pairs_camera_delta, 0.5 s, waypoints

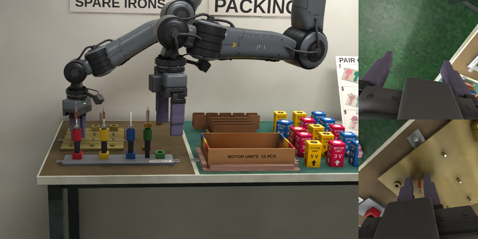R -324 50 1626, -3 96 27, 34 -24 91, 22. L -23 10 1159, -3 96 27, -33 -26 91, 94. Base. Camera 528, 3 -96 -27

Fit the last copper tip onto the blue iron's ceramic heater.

R: position x=+1 y=+0 z=+0 grip=-4 | L: position x=+0 y=+0 z=+0
